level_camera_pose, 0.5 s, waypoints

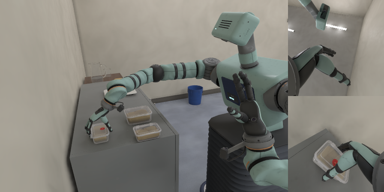R -219 417 676, 0 100 0, -96 0 -27, 74, tips 12 -9 104, 18 78 105, 3 77 105. L 200 155 392, -61 -77 -20, -43 53 -73, 81, tips 13 10 103, 18 -89 104, 3 -90 105. Camera 443, -2 36 93, 100 6 0
R445604419500600500404500473074t500500500i500500500m500500500 L550539348439423480457553427081t500500500i500500500m500500500

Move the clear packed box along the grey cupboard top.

R445605419500600500404500474081t500490495i500515498m500515499
